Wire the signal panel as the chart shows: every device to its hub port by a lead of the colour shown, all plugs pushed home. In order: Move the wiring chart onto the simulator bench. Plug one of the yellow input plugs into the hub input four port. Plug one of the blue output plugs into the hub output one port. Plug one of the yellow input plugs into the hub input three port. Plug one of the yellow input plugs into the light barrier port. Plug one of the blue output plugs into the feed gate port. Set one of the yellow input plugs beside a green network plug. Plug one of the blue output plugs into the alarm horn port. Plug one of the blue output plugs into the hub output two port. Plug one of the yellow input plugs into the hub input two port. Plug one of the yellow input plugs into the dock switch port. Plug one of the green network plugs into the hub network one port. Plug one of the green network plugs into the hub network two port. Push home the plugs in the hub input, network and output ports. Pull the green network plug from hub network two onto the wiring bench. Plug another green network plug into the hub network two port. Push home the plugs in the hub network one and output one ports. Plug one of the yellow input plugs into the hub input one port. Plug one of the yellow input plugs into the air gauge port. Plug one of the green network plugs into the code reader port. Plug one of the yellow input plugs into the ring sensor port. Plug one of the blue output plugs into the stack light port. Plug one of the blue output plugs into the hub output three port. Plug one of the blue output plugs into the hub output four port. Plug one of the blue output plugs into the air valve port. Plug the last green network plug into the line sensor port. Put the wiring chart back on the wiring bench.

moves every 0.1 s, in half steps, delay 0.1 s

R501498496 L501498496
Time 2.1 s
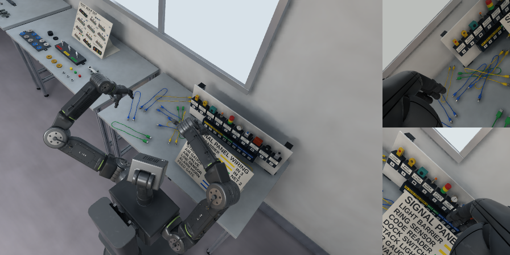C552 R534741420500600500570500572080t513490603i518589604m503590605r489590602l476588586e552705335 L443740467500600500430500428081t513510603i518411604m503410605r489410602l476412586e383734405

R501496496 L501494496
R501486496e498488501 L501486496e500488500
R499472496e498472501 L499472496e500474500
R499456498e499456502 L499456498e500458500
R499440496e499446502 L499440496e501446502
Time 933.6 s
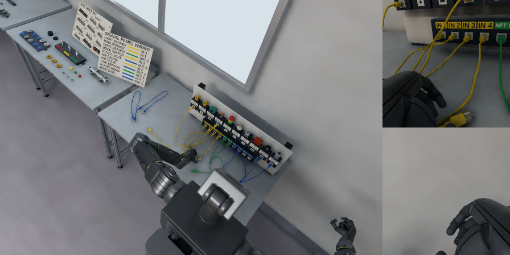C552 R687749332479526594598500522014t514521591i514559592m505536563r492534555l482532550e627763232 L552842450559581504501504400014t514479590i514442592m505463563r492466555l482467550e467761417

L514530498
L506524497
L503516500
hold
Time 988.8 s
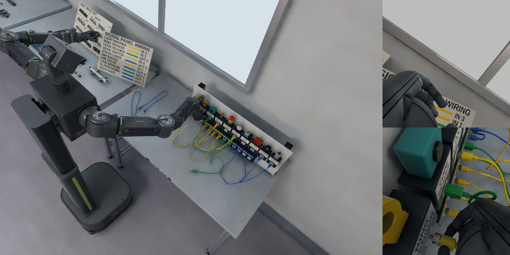C552 R551811516502573568557555439002t514528590i515548592m506538553r491536547l482535543e495749439 L383749606596526487486500401015t514479590i514441592m505463562r491466555l482467550e284723540

R505494512
R508494512
R508494515
R508494515
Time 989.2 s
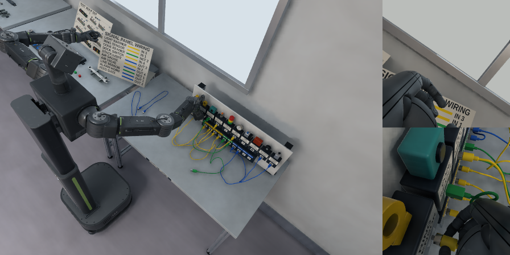C552 R551811516502574568556555438001t512529589i515548593m506538553r491536547l482535543e495749441 L383749606596526487486500401015t514479590i514441592m505463562r491466555l482467550e284723540

hold
hold
hold
R505494509
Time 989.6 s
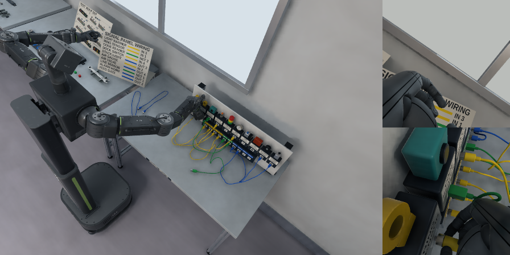C552 R552811517503574568556555438001t511529589i515549593m506538552r491536547l482535543e494750442 L383749606596526487486500401015t514479590i514441592m505463562r491466555l482467550e284723540

hold
hold
R502494509
R501494507500500500500
hold
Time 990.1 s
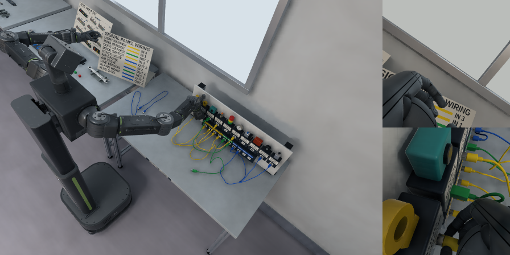C552 R552811517503574568556555438001t511529589i515549593m506538552r491536547l482535543e494750443 L383749606596526487487500401015t514479590i514441592m505463562r491466555l482467550e284723540

Ri504483489
R500494506t504509496i502489492m500499502r500499501l500499501
R500496503t503499500i500500497m500500505r500499503l501498504
R500496500t503492503i498508498m500499505r500499504l501498505
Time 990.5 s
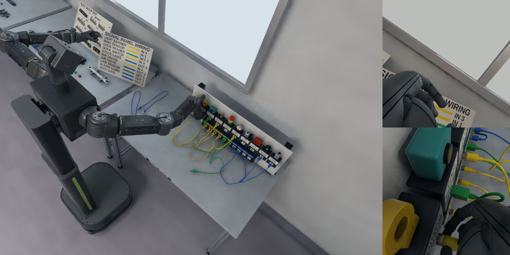C552 R552811517503574568556555438001t511529589i520549593m506538553r491536548l481534544e494750443 L383749606596526487486500401015t514479590i514441592m505463562r491466555l482467550e284723540

R499496499t503491503i494509498m500499508r500498507l500499503
R496502496t501492501i496508499m499499507
R495502494t500497499i498503500m499500507r500499503l500500501
Rr500500501
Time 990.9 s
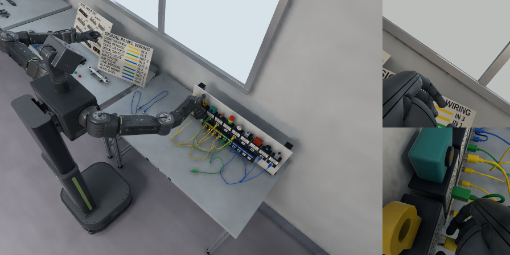C552 R553811518503573568557555438014t514520591i514559591m505536560r492534555l482533548e494749443 L383749606596526487487500401015t514479590i514441592m505463562r491466555l482467550e284723540

R497504494m500501505l501500501
Ri500499500l501500501
R499502496l500500502
R501488486
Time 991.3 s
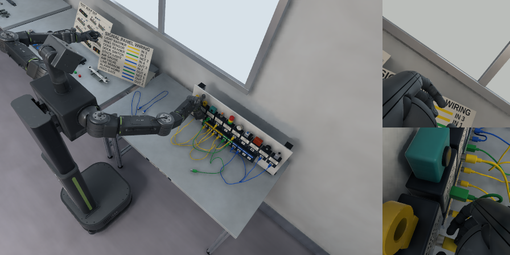C552 R552811517503574568556555438014t514520590i514558591m505536563r492534555l482533549e494749442 L383749606596526487487500401015t514479590i514441592m505463562r491466555l482467550e284723540

R499472472m500501502l500500501
R484460447e522474429
R465456429m500500499e522468399
R454462423m500500498e518470395
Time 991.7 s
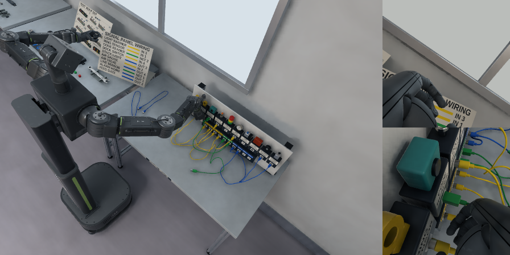C552 R552807513503574568557555438014t514520590i514558591m505537565r492534555l482533550e496748437 L383750606596526487486500401015t514479590i514441592m505463562r491466555l482467550e284723540

R454472431
R467484454m500500498
hold
hold
